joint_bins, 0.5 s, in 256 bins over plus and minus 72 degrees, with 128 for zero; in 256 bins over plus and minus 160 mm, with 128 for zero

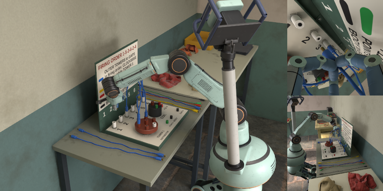R joints -27 34 74 -50 74 115, 577 111 177, 27 -62 -73, 27 -68 68, 2, tips 0 -6 128, 10 3 133, -10 3 133. Torso joints 193. Base. Camera -289 1432 1048, 41 -78 -47, -88 -47 0

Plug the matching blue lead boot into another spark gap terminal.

133 132 138 119 117 128 0 128 128 128 128 128 128 128 128 128 128 128 128 128
